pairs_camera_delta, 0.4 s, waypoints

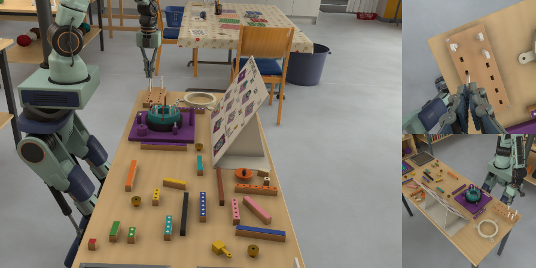R -226 -268 1726, -4 89 46, 99 8 -7, 4. Base. Camera 686, 4 -89 -46

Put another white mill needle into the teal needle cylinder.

position x=+14 y=+4 z=-83 rotation rx=-1.4 ry=+30.4 rz=+16.0 grip=-4 | base forward=+0 left=+0 turn_left=+0.0
